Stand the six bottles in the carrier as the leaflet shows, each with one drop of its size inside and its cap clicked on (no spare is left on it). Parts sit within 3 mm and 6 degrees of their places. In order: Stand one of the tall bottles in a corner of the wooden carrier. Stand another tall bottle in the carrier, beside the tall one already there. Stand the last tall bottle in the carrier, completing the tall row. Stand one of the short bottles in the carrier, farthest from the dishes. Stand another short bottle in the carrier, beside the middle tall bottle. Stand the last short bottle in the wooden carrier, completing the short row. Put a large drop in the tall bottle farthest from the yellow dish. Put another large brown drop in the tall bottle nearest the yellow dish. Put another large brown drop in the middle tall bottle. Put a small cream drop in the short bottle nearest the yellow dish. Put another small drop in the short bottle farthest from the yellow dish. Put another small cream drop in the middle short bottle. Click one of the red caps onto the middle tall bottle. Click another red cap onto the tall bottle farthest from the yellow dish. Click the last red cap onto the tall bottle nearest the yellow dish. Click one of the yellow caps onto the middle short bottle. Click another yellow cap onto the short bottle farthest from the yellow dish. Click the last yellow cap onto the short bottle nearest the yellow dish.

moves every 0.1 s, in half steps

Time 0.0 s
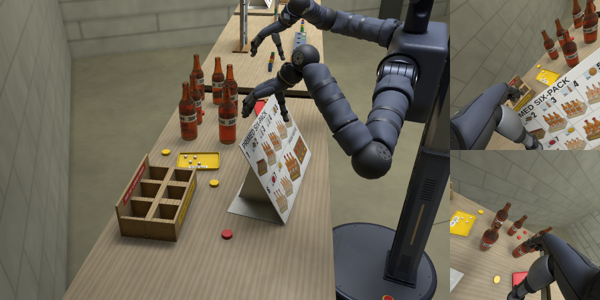C533 R539638632500600500409500541096t515488623i521606624m504606625r487607622l472604602e602620685 L530645527500600500591500459096t515512623i521394624m504394625r487393622l472396602e589645464

hold
R500496500 L500494500
R500482500e500482500 L500482500e500482500
R502466500e500466500 L500466500e500468500
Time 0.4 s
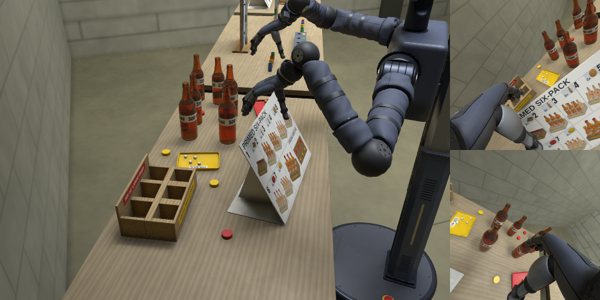C533 R539635632500600500409500541096t515488623i521606624m504606625r487607622l472604602e602618685 L530642527500600500591500459096t515512623i521394624m504394625r487393622l472396602e589643464

R502454500e500456500 L502454500e500456500
R502448500e500452498 L502448500e498448498
R500456500e500458500 L500456500e498456500
R500464500e500464500 L500462500e500464500
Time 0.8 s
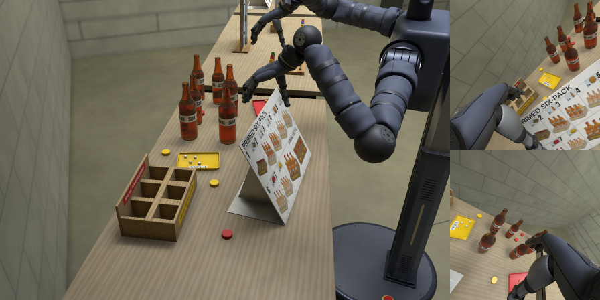C533 R539625632500600500409500541096t515488623i521606624m504606625r487607622l472604602e602608685 L530632527500600500591500459096t515512623i521394624m504394625r487393622l472396602e589632464

R500464500e500464500 L500464500e500464500
R500466500e500466500 L500466500e500466500
R500466500e500466500 L502468500e500468500
R500474500e500472502 L502474500e502474502
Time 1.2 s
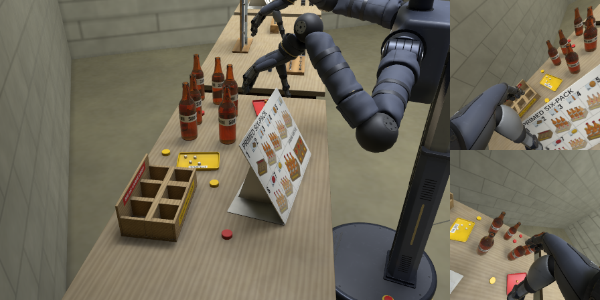C533 R539617632500600500409500541096t515488623i521606624m504606625r487607622l472604602e602600685 L530625527500600500591500459096t515512623i521394624m504394625r487393622l472396602e589625464

R502488500e502484502 L500488502e504488503
hold
R500502502
L500498500
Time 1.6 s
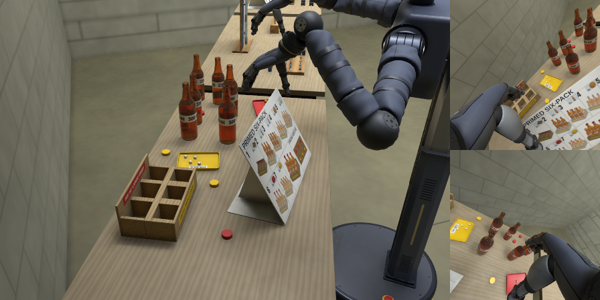C533 R539617632500600500409500541096t515488623i521606624m504606625r487607622l472604602e602598685 L530624527500600500591500459096t515512623i521394624m504394625r487393622l472396602e589623464

hold
hold
B498500505
B494500514
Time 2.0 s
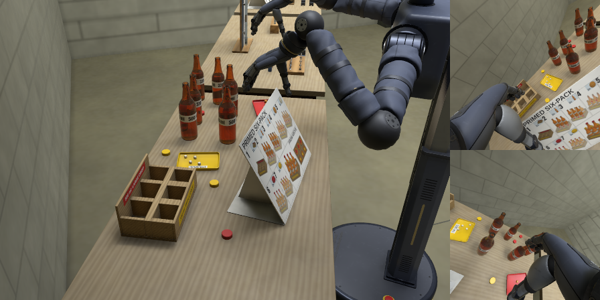C533 R539617631500600500408500540096t515488623i521606624m504606625r487607622l472604602e602598685 L531624526500600500592500460096t515512623i521394624m504394625r487393622l472396602e590623464

B491500524
R503496495 L505498495 B487500533
B483499542
R503498495 L505500495 B480499551
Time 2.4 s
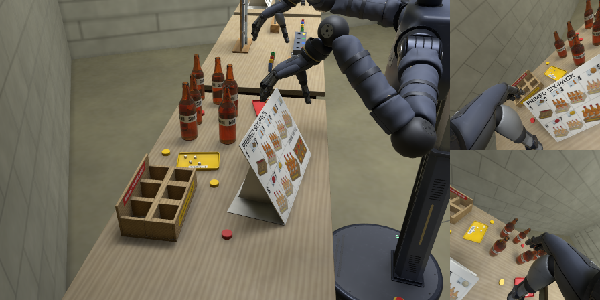C533 R540617614500600500404500529096t515488623i521606624m504606625r487607622l472604602e597598676 L544624508500600500596500471096t515512623i521394624m504394625r487393622l472396602e607623455

B477499557
B475499563
L502498500 B473498569
B471498574
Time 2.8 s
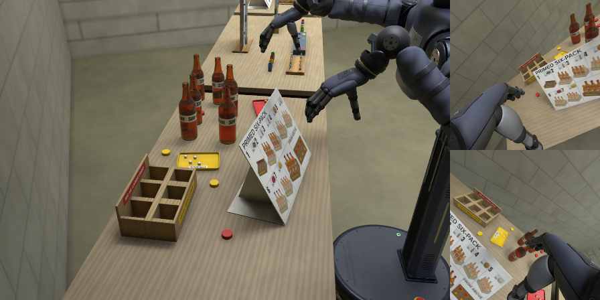C533 R547617584500600500400500509096t515488623i521606624m504606625r487607622l472604602e590598658 L572624482500600500600500491096t515512623i521394624m504394625r487393622l472396602e643624443

R502498498 B469498575
B469498577
B469498579
L502498502 B469497578
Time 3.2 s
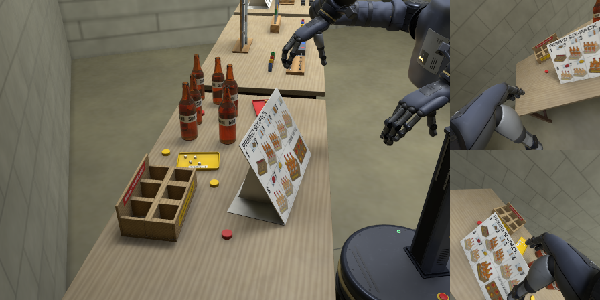C533 R563616552500600500401500485096t515488623i521606624m504606625r487607622l472604602e587598634 L612624458500600500599500515096t515512623i521394624m504394625r487393622l472396602e689624438

B469498576
B471498571
B473498568
B475498563
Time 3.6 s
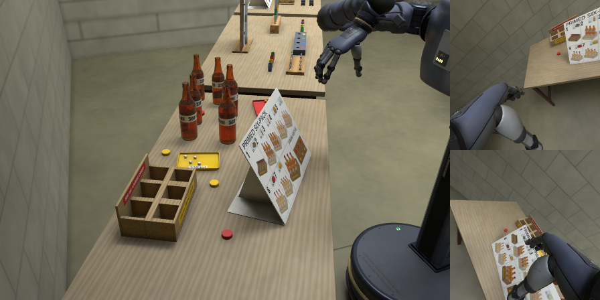C533 R584616526500600500407500464096t515488623i521606624m504606625r487607622l472604602e589598611 L653624446500600500593500537096t515512623i521394624m504394625r487393622l472396602e734624444

B477498556
R497500504 B480499549
B483499541
L495500503 B486499533
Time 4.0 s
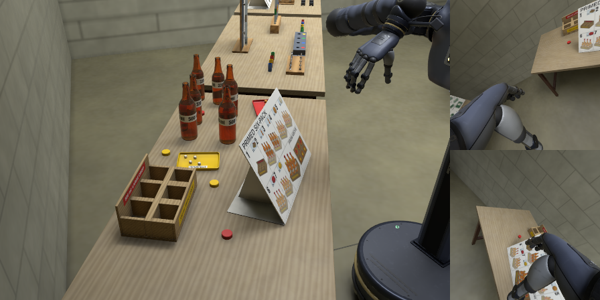C533 R601616513500600500413500450096t515488623i521606624m504606625r487607622l472604602e594598596 L680624443500600500587500550096t515512623i521394624m504394625r487393622l472396602e763624453

B490499524
R496502501 B495499514
R493502503 L494500499
L492500498 B505499500
